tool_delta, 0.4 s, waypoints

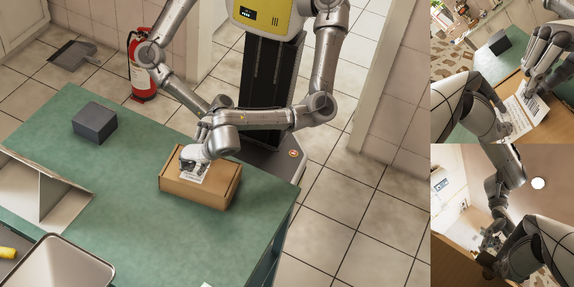R 23 1443 1209, -32 46 -83, -17 -89 -43, 0, tips 16 38 134, 18 55 135, 7 49 68, -11 47 60. L -1 1452 1145, 1 100 -1, 93 -1 -36, 9, tips 15 -32 134, 17 -66 134, 7 -47 79, -11 -43 71. Base. Camera 2362, 4 75 66, 100 -5 0

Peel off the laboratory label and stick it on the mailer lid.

R500500501501499500511t499491500i498511500m500499508r500498508 L501501512502501499510t499505502i498489503m500501501r500500500 B500500500
